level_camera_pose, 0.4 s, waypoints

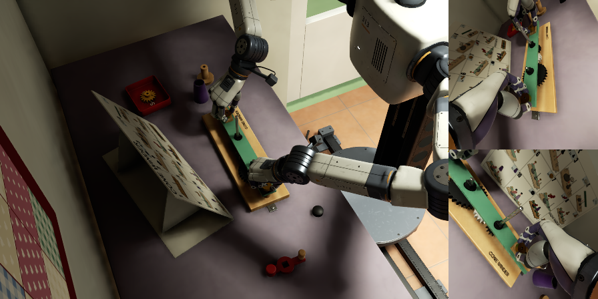R -62 1173 1026, -5 99 13, -75 5 -66, 18, tips 16 30 124, 24 62 125, 6 64 126, -10 43 56, -22 42 51. L 44 1183 772, 0 100 -1, 78 0 -62, 18, tips 17 -30 124, 24 -64 125, 6 -64 125, -10 -43 56, -22 -42 51. Base. Camera 1252, -5 80 60, 100 6 0
R485793506495599513425505434018t500500500i500500500m500500500r500500500l500500500 L511796443500600499578500438018t500500500i500500500m500500500r500500500l500500500 B500500500

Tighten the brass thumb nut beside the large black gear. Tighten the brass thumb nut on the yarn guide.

R484793507507599513401506511003t501525490i498488496m499483492 L511796443500600500522500402003t498475490i498514495m500512495
